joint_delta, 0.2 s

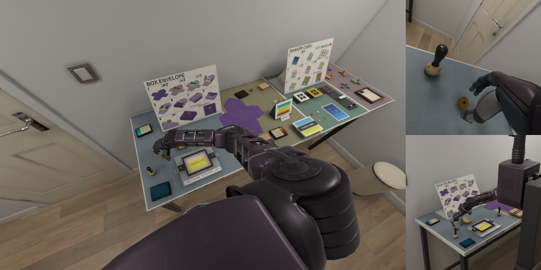R joints 41 23 -73 79 40 -41 11, 491 8 39, -1 0 -100, 69 72 0, 39, tips 13 13 105, 20 66 106, 5 65 105, -8 34 56, -18 32 50. Torso joints 862. Base. Head -29 57. Camera 112 -35 709, 47 -26 -84, -48 -88 0

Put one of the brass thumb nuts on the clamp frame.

R495491498480499513494501t500500500i500500500m500500500r500500500l500500499 B500500500
